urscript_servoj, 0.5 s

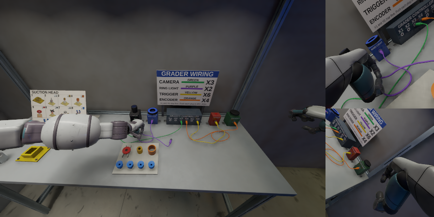R joints 135 99 -117 96 110 -34 -49, 632 -690 1101, 42 -11 -90, 82 48 32, 17, tips 24 32 133, 25 84 135, 9 55 93. L joints 102 56 -109 116 22 -49 83, 704 180 911, 20 -5 -98, -96 18 -21, 0, tips 25 -47 134, 29 -64 136, 9 -56 79. Torso joints 507. Base. Camera 185 3 1494, 82 3 -57, 4 -100 0
servoj([2.3548, 1.7354, -2.0411, 1.6832, 1.9200, -0.5912, -0.8514]) # right
rq_move(219) # right
set_thumb([0.024, 0.032, 0.133]) # right
set_index([0.025, 0.084, 0.135]) # right
set_middle([0.009, 0.055, 0.093]) # right
servoj([1.7823, 0.9708, -1.9078, 2.0319, 0.3753, -0.8568, 1.4472]) # left
rq_move(255) # left
set_thumb([0.025, -0.047, 0.134]) # left
set_index([0.029, -0.064, 0.136]) # left
set_middle([0.009, -0.056, 0.079]) # left
set_torso([0.507])
set_base([0.000, 0.000, 0.0000])

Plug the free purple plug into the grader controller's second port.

rq_move(218) # right
set_index([0.026, 0.084, 0.135]) # right
rq_move(254) # left
set_thumb([0.025, -0.055, 0.130]) # left
set_index([0.030, -0.056, 0.131]) # left
set_base([0.000, 0.000, 0.0002])
